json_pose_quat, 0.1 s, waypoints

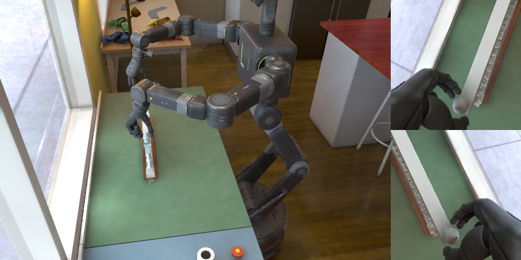R 539 -214 1033, -33 -18 -93, 80 46 -38, 41, tips 15 19 125, 24 75 126, 6 75 126, -10 40 66, -22 39 59. L 539 223 1032, -32 21 -92, -76 53 38, 41, tips 15 -19 125, 24 -74 125, 7 -75 125, -10 -40 66, -21 -39 59. Base. Camera 512 1375 1893, -12 -80 -59, -99 15 0
{"right": {"position": [0.539, -0.214, 1.033], "rotation": [0.098, -0.493, -0.849, 0.165], "gripper": 0.041, "thumb": [0.015, 0.019, 0.125], "index": [0.024, 0.075, 0.126], "middle": [0.006, 0.075, 0.126], "ring": [-0.010, 0.040, 0.066], "little": [-0.022, 0.039, 0.059]}, "left": {"position": [0.539, 0.223, 1.032], "rotation": [0.093, 0.454, -0.869, -0.170], "gripper": 0.041, "thumb": [0.015, -0.019, 0.125], "index": [0.024, -0.074, 0.125], "middle": [0.007, -0.075, 0.125], "ring": [-0.010, -0.040, 0.066], "little": [-0.021, -0.039, 0.059]}, "base": [0.000, 0.000, 0.000]}

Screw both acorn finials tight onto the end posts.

{"right": {"position": [0.537, -0.213, 1.034], "rotation": [0.054, -0.264, -0.945, 0.185], "gripper": 0.042, "index": [0.024, 0.074, 0.125], "ring": [-0.010, 0.041, 0.066], "little": [-0.021, 0.039, 0.059]}, "left": {"position": [0.540, 0.224, 1.032], "rotation": [0.133, 0.658, -0.728, -0.142], "thumb": [0.015, -0.018, 0.125], "little": [-0.021, -0.039, 0.060]}, "base": [0.000, 0.001, 0.000]}
